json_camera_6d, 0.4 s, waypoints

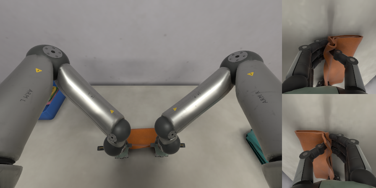R 99 280 619, -1 46 89, 4 89 -46, 6, tips 0 -10 142, 23 9 145, 0 13 146, -23 10 145. L -96 283 614, -1 46 89, -4 -89 46, 7, tips 0 9 142, 23 -10 145, 0 -15 146, -23 -10 145. Base. Head 0 48. Camera 670, 0 -67 -74
{"right": {"position": [0.099, 0.280, 0.619], "rotation": [0.999, -0.028, 0.023, 0.036, 0.888, -0.458], "gripper": 0.006, "thumb": [0.000, -0.010, 0.142], "index": [0.023, 0.009, 0.145], "middle": [0.000, 0.013, 0.146], "ring": [-0.023, 0.010, 0.145]}, "left": {"position": [-0.096, 0.283, 0.614], "rotation": [-0.999, 0.026, -0.028, -0.036, -0.889, 0.456], "gripper": 0.007, "thumb": [0.000, 0.009, 0.142], "index": [0.023, -0.010, 0.145], "middle": [0.000, -0.015, 0.146], "ring": [-0.023, -0.010, 0.145]}, "base": [0.000, 0.000, 0.000], "head": [-0.002, 0.837]}

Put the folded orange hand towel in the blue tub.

{"right": {"position": [0.099, 0.271, 0.614], "rotation": [0.999, -0.028, 0.023, 0.036, 0.884, -0.466], "gripper": 0.000, "thumb": [0.000, -0.004, 0.140], "index": [0.023, 0.006, 0.145], "middle": [0.000, 0.006, 0.144], "ring": [-0.023, 0.007, 0.144]}, "left": {"position": [-0.096, 0.276, 0.610], "rotation": [-0.999, 0.025, -0.029, -0.036, -0.889, 0.456], "gripper": 0.000, "thumb": [0.000, 0.003, 0.139], "index": [0.023, -0.007, 0.144], "middle": [0.000, -0.008, 0.144], "ring": [-0.023, -0.007, 0.144]}, "base": [0.000, 0.000, 0.000], "head": [-0.002, 0.837]}
